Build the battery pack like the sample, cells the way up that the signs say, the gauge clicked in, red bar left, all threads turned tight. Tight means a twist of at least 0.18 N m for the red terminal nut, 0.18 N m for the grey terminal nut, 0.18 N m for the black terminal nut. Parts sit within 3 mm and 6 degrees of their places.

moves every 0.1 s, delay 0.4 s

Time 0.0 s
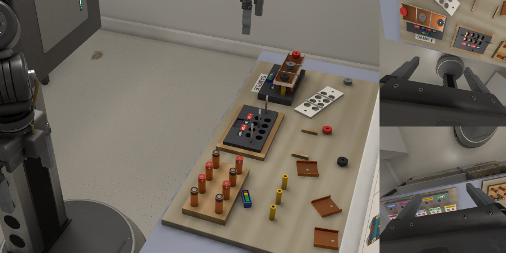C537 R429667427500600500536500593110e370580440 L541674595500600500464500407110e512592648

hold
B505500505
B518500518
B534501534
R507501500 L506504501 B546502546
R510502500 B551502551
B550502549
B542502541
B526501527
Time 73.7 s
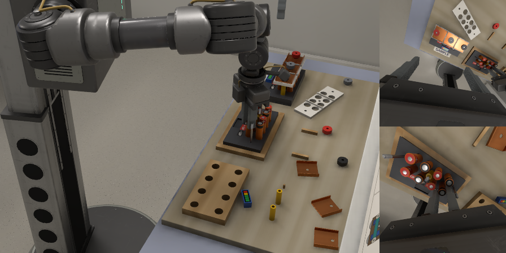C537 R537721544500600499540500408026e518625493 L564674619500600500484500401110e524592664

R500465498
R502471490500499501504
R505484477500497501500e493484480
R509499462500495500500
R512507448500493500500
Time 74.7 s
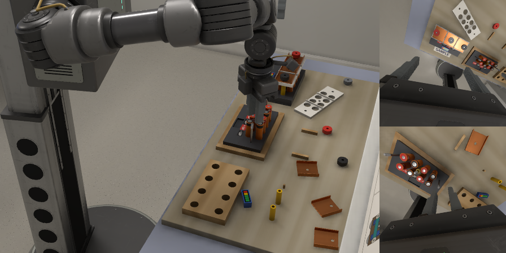C537 R540709531500600499545500411027e514615482 L564674619500600500484500401110e524592664

R513509444500493500500e487501475
R510509455500494500500
R508510469500496499500
R504512483
R502515493
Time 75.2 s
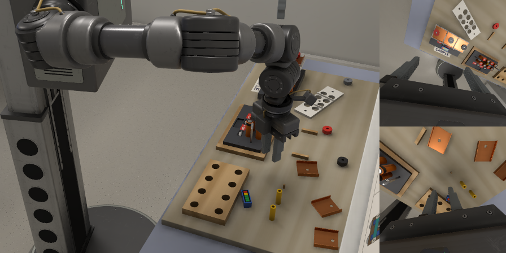C537 R547714500499600500557500418027e507618462 L564674618500600500484500401110e524592664

R500513498
R500508501
hold
hold
hold
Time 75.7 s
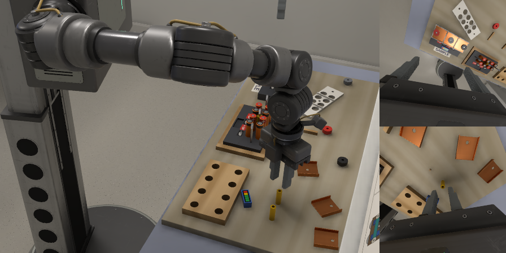C537 R550720486500600500562500421027e504621457 L564674618500600500484500401110e524592664

hold
R500509500
R500517501
R499520501
R500515500500500500482
R500509500
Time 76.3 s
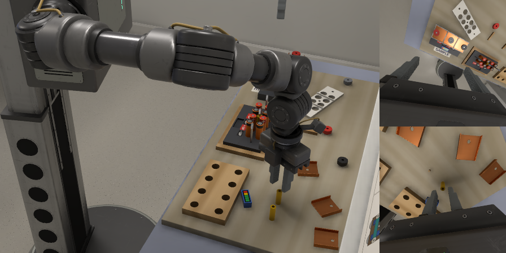C537 R550722486500600500562500421027e505622457 L564674618500600500484500401110e524592664

R500504500
hold
hold
R500502501500499500497
R500502501500499500497
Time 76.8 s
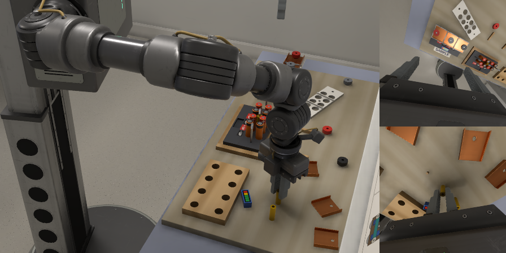C537 R550729486500600500562500421012e506627458 L564674618500600500484500401110e524592664

R500501501500500500497
hold
hold
R499489501
R500477504
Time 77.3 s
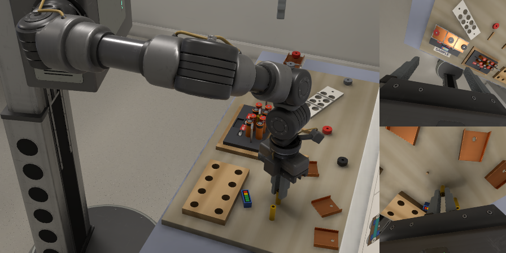C537 R550729486500600500562500422011e506627458 L564674618500600500484500401110e524592664

R500467515500498500500
R500467529500497501500
R500473547500496501500
R500480559500495500500
R500486566500494500500
R500486566500494500500e516490547
